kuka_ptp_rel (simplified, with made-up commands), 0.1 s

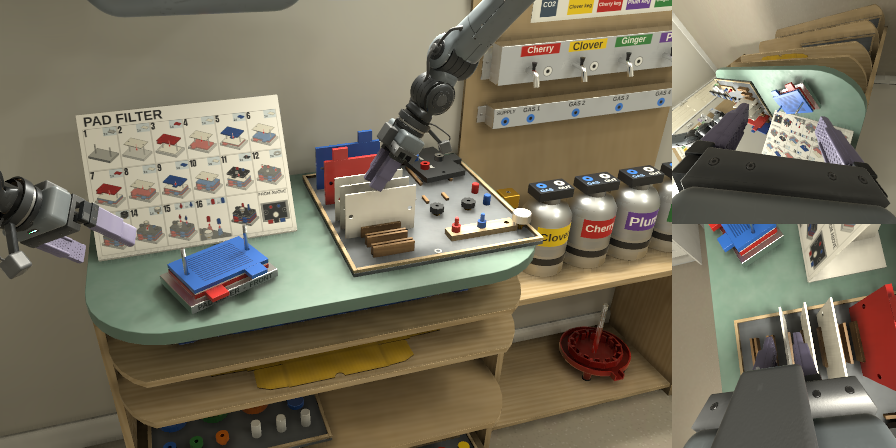R joints 26 75 -85 108 -31 5 7, 206 -288 140, -9 55 -83, 99 16 0, 26. L joints -51 63 -90 117 57 11 30, -139 175 244, 41 -54 -73, 35 84 -43, 94. Torso joints 739. Base. Camera -954 -77 735, 85 -9 -51, -12 -99 -1

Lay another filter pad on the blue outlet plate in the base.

R: PTP_REL {A1 -0.36, A2 -0.95, A3 -0.16, A4 -1.28, A5 0.39, A6 0.14, A7 -0.46}
